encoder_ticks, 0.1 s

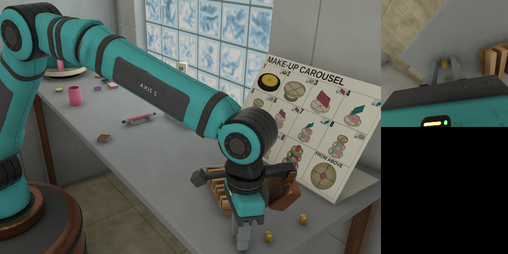R joints 89 31 77 0 72 -40, 71 -886 15, -1 0 -100, 76 65 -1, 31. Base. Camera -443 -1094 516, 76 48 -43, 54 -84 0
3064,2401,2919,2043,2869,1595,31,0,0,2048

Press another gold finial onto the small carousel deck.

3066,2400,2921,2051,2867,1591,0,0,0,2048
